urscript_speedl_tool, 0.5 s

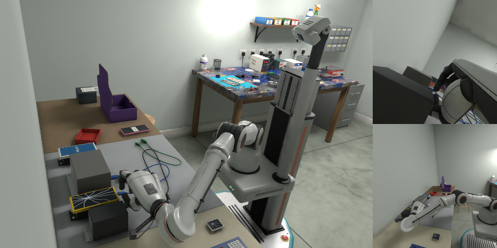R -171 671 794, -53 65 55, -32 -75 58, 0, tips 23 52 153, 26 83 156, 9 64 89, -14 62 79, -31 60 72. Base. Camera 727, 4 44 90, 100 -8 0

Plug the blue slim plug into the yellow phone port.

speedl(in_tool([-0.020, 0.072, -0.053, 0.55, 0.05, 0.21]), a=5)
rq_move(247)
set_thumb([0.002, -0.007, 0.002])
set_index([-0.002, 0.003, 0.001])
set_middle([0.000, -0.002, 0.021])
set_ring([0.001, -0.007, 0.024])
set_little([0.000, -0.005, 0.016])
set_base([0.000, 0.000, 0.000])
